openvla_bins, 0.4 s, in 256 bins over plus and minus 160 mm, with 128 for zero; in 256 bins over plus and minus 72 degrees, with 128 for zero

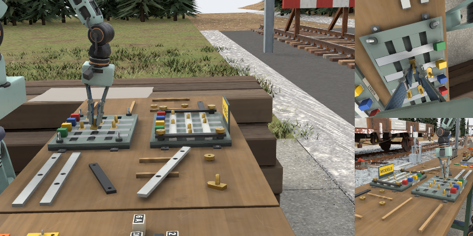R -271 1 1580, -12 94 33, -99 -11 -5, 11. Base. Camera 439, -2 -97 -24

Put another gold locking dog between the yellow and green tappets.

127 135 129 128 128 129 0 128 128 128
